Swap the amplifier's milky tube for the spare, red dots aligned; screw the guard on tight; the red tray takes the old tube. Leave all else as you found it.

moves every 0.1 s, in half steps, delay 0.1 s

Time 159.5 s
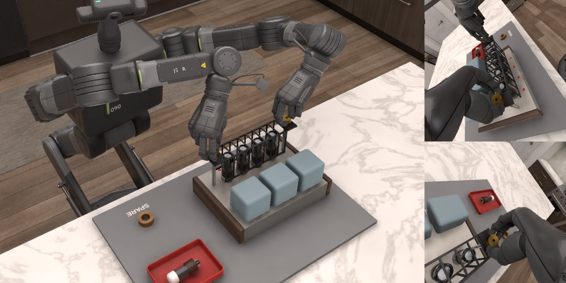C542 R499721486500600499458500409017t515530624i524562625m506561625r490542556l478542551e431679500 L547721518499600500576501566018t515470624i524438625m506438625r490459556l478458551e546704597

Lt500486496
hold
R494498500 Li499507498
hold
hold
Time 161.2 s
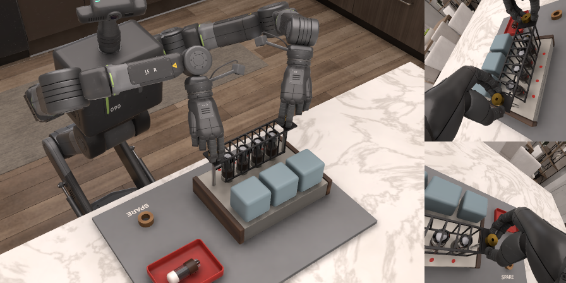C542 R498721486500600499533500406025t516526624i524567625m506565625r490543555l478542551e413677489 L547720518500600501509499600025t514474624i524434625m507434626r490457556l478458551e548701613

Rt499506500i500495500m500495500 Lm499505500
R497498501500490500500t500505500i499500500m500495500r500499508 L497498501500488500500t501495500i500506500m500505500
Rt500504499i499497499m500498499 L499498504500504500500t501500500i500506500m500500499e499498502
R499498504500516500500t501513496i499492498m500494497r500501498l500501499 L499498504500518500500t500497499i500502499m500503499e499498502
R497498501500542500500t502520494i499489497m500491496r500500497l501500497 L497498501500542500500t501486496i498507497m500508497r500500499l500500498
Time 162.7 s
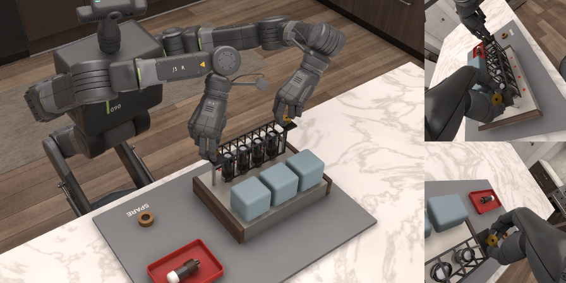C542 R499721486500600500458500409018t513529624i524563625m506561625r490540559l479539553e431678501 L547721518500600500575500566018t517470624i525438626m507437625r490460560l479461554e546705597

R496498501500404500500t501499500i500503500m500502500 L497498503501402498500t499501500i500498500m500498500
R496498501500386500500t500499500i500503500m500503500 L497498503500386500500t500502500i500498500m500497500
R497498501500384500500t500498500i500503500m500504500 L496496499500384500500i499497500m500497500e496472564
R498498499501382498500r500500501l501500501 L497498497500384500500i499497499
R498498499501402498500t502507500i499494500m500495500r500500506l500500505 L496496499498402499500t498494500i499506500m500505500r500500505l500501504
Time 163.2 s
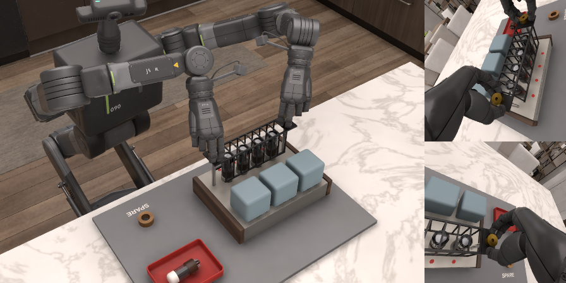C542 R499721486499600500530500405025t513527625i524567625m506565625r490540560l479539554e414676490 L547721518500600501512499599025t517473624i524435626m507433625r490460561l479460555e548701612

R496498499501446498500t502507500i499494500m500495500 L496496501498446499500t498495500i500506500
R497498501500486500500t501506500i500494500m500495500 Lt499495500i500506500m500506500
R499498504500504500500t500505498i500497499m500499499 L499498502499502502500t501495499i500503499m500502499
R499498504500516500500t501515495i499492497m500494497r500501498l501500499 L499498502500514500500t502485496i499507498m499507497r500500499l500499499
R497498501500538500500t503525491i498488496m500490495r500500497l501500497 L497498501500540500500t503475491i498512495m499511494r500500497l501500497
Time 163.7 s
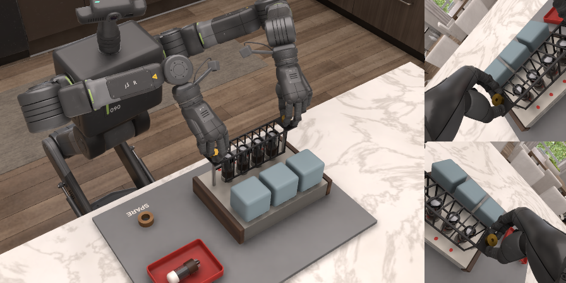C542 R498721486500600500567500426019t514529625i524564626m506563626r490540566l478539559e406681482 L547720517500600500469500595020t515471625i524438626m507436626r490460566l479461559e546697615

R497498501500564500500t503521493i498489497r500500497e543472539 L497498501500566500500t503472489i497514495m499513494l501499497
R499496502500582500500r500500497l501500497 L499498502499582502500r500500497
R499496502500590500500t505521493i497489496r500500497 L497496501500588500500t502473489i497514495r500500497l501500498
R500498500500596500500t505524492i497487496m499489496r500500497l500500498 L498496499500594500500t501474490r500500497l500500498e500516447
R498496499498594499500t506527490i497486495m499488495r500500497l500500498 L496496499500592500500r500500497l500500498
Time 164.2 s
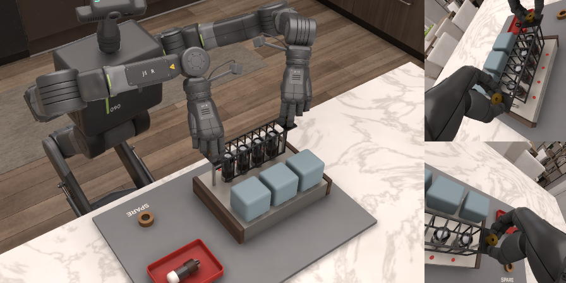C542 R498721486500600500520500402017t513531624i524563626m507562625r490540561l479540555e416676491 L547721518500600500521500598016t517468624i524438626m506437625r490460562l479460556e548702611

R498496499498586499500m499489495l500500498 L496496499498584499500
R496496499500568500500t504517495i499492497m500494497l500500499 L496496499498568499500t500484495i499509497m500508497
R496496499500540500500t502502500i500499500m500499500r500500501l500500501 L496496499501540498500t500497500i500502500m500501500r500500501l500500501
R496496499500500500500t502499500i500501500m501501500 L496496501501500498500t500501500i500499500m500499500
R494496498500448500500t502499500i499502500m500501500e457476484 L496498501501448498500t499501500i499498500m500498500e508492550
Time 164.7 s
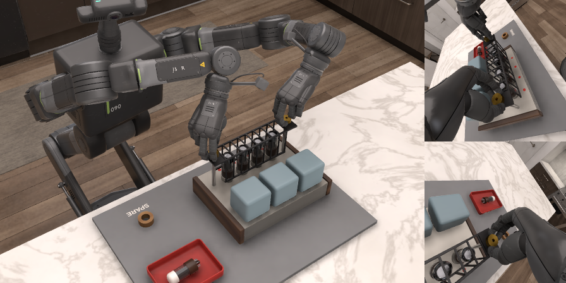C542 R499721486500600500460500409017t510530624i524563625m506562625r491540559l479540553e430678500 L547721518499600500575501567017t517470625i524438626m506437625r491460559l479460554e546704597

R496498499501408498500t502499500i499502500m500502500 L497498501501406498500t499501499m500498499
R496498501500388500500t501499500i500503500m500502500 L497498503501386498500t500501500i500498500m500497500
R496500501500384500500t502497500i500504500m500504500r500500502l500500502 L496498501500384500500t500504499i500495499m500496500r500500502l500500501
R496500499500384500500r500501503l501499502 L496498499498384499500r500500503l500500502e490464545
R498498499501398498500t503507500i500495500m500496500r499500506l500499505 L497496497498398499500t499494500i500506500m501504501r499500505l500501505
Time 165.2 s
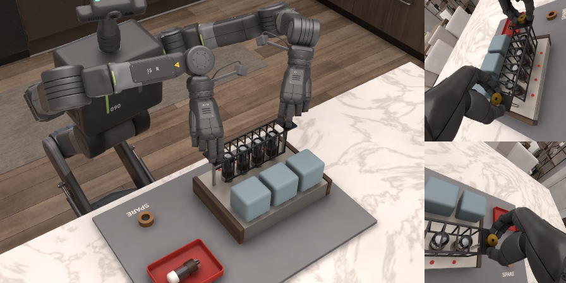C542 R499721486499600500528500404025t512527625i524567625m506565625r491540560l479540555e414676490 L547721518500600501513499599025t516473625i524434626m506433625r491460561l479460555e548701612

R497496501501442498500t502507500i500495500m500495500l500500504 L496496499498440499500t499495500i500504500m501504500
R497496501501482498500t501507500i500495500 L497498501499482502500i500505500m500505500
R499498504500502500500t500500499i500499500m500495500 L499498502499502502500t500501500i500506500m500506500
R499500502500512500500t501509498i499495499m500497499r500500499l500500499 L499498502500512500500i500505500m500501500
R499500502500536500500t502519494i499490497m500493497r500500497l501500497 L497498501500536500500t500492498i499503498m500502498l501500499
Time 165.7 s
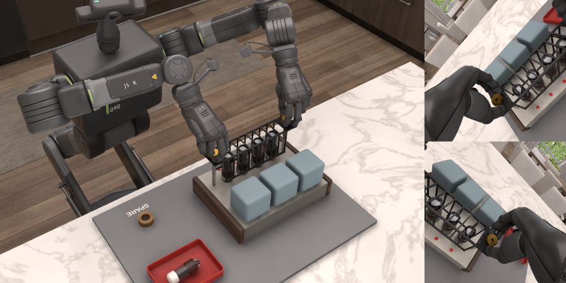C542 R498720486500600500567500426019t514529625i524565626m506562626r490540566l478539560e406681482 L547720517500600500469500595021t515472625i524437626m506437626r490460566l478461560e546696615

R497498503500564500500t504529489i498486495m500489494e541472538 L497498503500562500500t501480494i498506497m500506496r500499498l501499498
R499498502500582500500r500500497l501501497 L499498504500582500500t502472490i498511496m499511495r500500497l501500497
R499498502500590500500t505526490r500500497 L499496502500590500500t502473490i498512496m499512495l501500497
R498498499500594500500t507527490m499488495l501500498e574488559 L498496499500594500500i498514495r500500497l501500497e502518448
R498496499500594500500r500500497l500500498 L498496499500592500500t501476491r500500497
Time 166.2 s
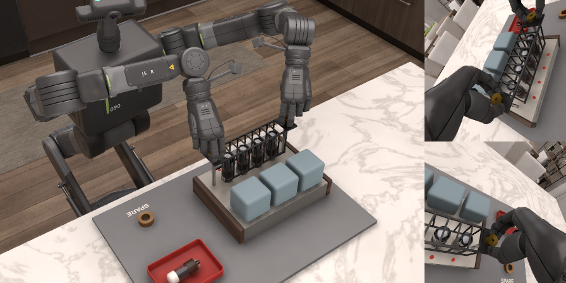C542 R498721486500600500522500402015t512532624i524563625m506562625r490540562l479540556e416677490 L547721518500600500520500598016t516469624i524438625m505437625r490460563l479461557e548702612

R498496499500586500500l500500498 L496496499498586499500t500476491i497513495r500500497l500500498
R496496499498572499500r500501497l500500498 L496496499500572500500r500499497l500500498
R496496499498544499500t510527489i498487495l500501498 L496496499500542500500
L496496499501516498500r500499497l500499498
Rt512527490r500501498l500501499
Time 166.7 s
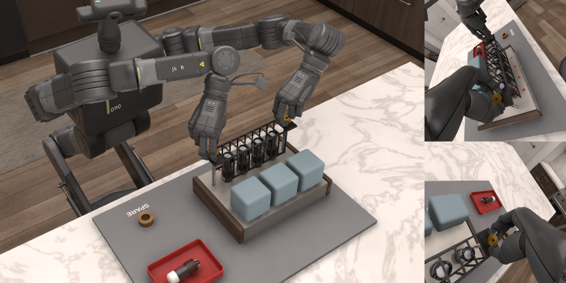C542 R499721487500600499460499408014t510533624i525563625m505561625r490540558l478540553e430678501 L547721518499600500574501567016t517469624i524439625m505438625r490460559l479461554e546704597

hold
Rt512524491i497488496m500491496r500501499l500501499 Lt498478492i498512496m500510496r500499499l500499499
R497496497500498500500t505511497i498494498m500496498e502508494 L496496499500496500500t499490497i499505498m501505498
R497496497500494500500t499500500i500501500m500501500r500499501l500500501e500510489 L496496499500492500500t500501500i500499500m501500500r500500501l500500501
R497496497501472498500t500499500m500501500r500499501l500499501e479490488 L496496499500470500500t500501500m500499500r500501501l500501501
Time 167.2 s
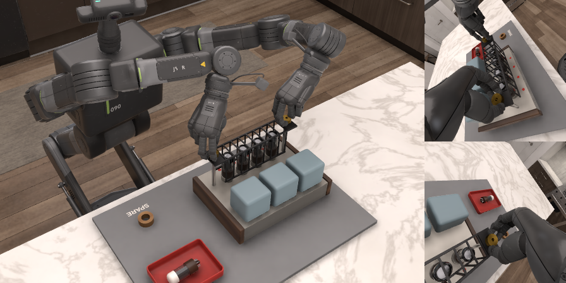C542 R499721487500600499459499409014t510533624i525563625m505560625r490542556l478542551e430678501 L547721518500600500575500566016t517469624i524438625m505438625r490459557l478459551e546704597

R497496497501446498500t500499500i500502500m500501500e454470487 L497496501501444498500t500501500i500498500m499498500e508492554
R496496499500422500500t501499499i500502500m500502500 L497496501501420498500t500500499i500498500m499497500
R496498501500410500500t500498499i500504500m500504500 L496496501500410500500t500502500i500497500m500496500
R496498501500408500500t503494500i499505500m501507500r500500503l501500502 L496498501498408499500t499504500i500495500m501496500r500500503l501500502e499482561
R496498499500414500500t506500501i498499501m501500501r500500509l501498506 L496498501498414499500t498500500i499501500m502500500r500500508l501501506
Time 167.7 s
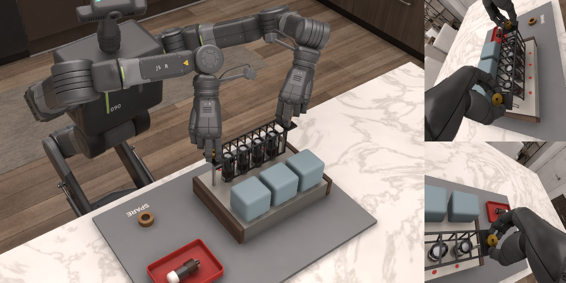C542 R499720486500600500506500400021t510529624i525566625m505564625r490541557l478541552e419675494 L547720518500600501535499594023t517473624i524435625m505434625r490460558l478460552e548702609

R496496499500440500500t505505500i499496500m501496500l501498507 L497496501498440499500t498495500i499505500m501504500l501501507
R497496501t503506500i499494500r500500505 Lt499495500i500505500
Rt501500500i500494500m500495500 Lt500496500i500505500m500504500
R499498502500500500500i500499500m500498500 Lt500499500i500501500m500499500
Rt501508498i499496498m500497498r500500499l500500499 L497498501502498501500t501489497i499506498m500504498r500500499l500500499
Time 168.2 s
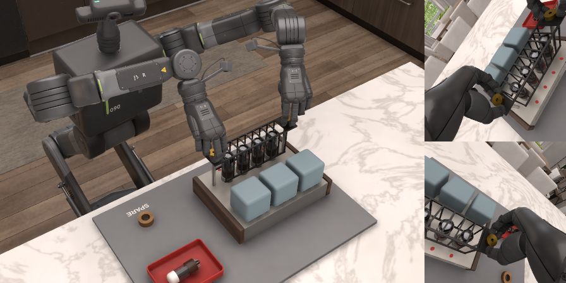C542 R498720486500600500547500412020t515528625i524565626m506563625r490540566l479539559e410678486 L547720518500600500493500600020t515472625i524437626m506436625r490460566l479461560e547699615

Rt502520494i498492497m500493496r500500497l500501498 L497498501500500500500t502479493i498510496m500508496r500500497l500500497
R497498501501522498500t503528490i498487496m499489495l501500497 L497498501500522500500t502473490i498513495m500512495l501500497
R497498501501554498500i498487496r500500497l501501497 L497498501500554500500r500500497
R500498500500582500500i498486495m500488495r500500497 L498498499500582500500i498514496r500500497l501499497e504516459
R498498499500596500500r500500497l500500498 L498498499500596500500t502476491m499511496
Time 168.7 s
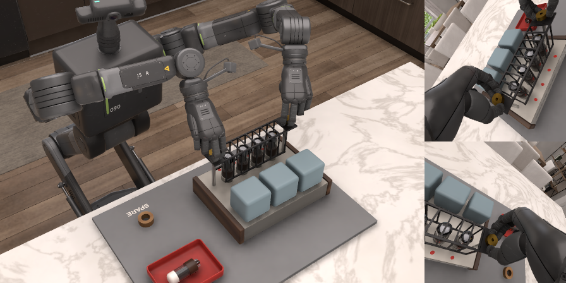C542 R498721486501600500533500406016t513531624i524564625m505561624r490540563l479539557e413677489 L547720518500600500508500600017t515469624i524438625m506437624r490460563l479461557e547700614

R496496499500594500500t508525491m500489495r500500497l500500498 L496498501500594500500i497514495r500500497l500500498
R496496501500588500500 L494498500500590500500r500500497l500500498
R496496501500562500500t513525491i497489496r500501497l500501498e556524527 L494498500500564500500
R496496501500532500500 L496498501500532500500
Rt516524491m499488495l500501498 Lt499475490r499499498l500499498
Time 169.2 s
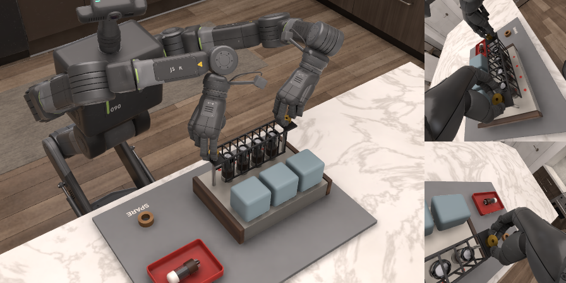C542 R499721486500600500462500408013t507533623i524561625m507561625r490540559l479540553e430678500 L547721518499600500573500569015t518469624i524438625m505439624r491460558l479460553e546704598

Rt517525491r499501498
R497496501500500500500 Lt498476490m501509496
L496498501500500500500r500498499l500499499
Rt517525490i498488496r500502499l500501499
Lt497475491
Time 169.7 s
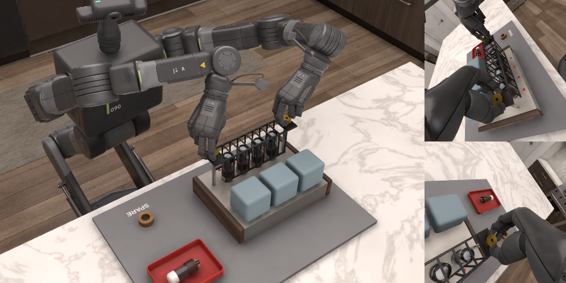C542 R498720487500600500458500409013t509533623i524562625m506559624r490542556l478541551e431679500 L547720518500600500575500566016t518469624i524438625m506439624r490458556l478459551e546704597

hold
Rt513519494i497490497m500494497 Lt497481494i498509497m500507498
Rt504506499i499496499m500498499 Lt500493498i499503499m500502499
R501496498500492500500t500499500i499500500m500501500r500499500 L496498501501494498500t501500500i500499500m500500499
R501496498500460500500t500499500i500501500m500501500e469478493 L496498501501458498500t501501500i500499500m500499500
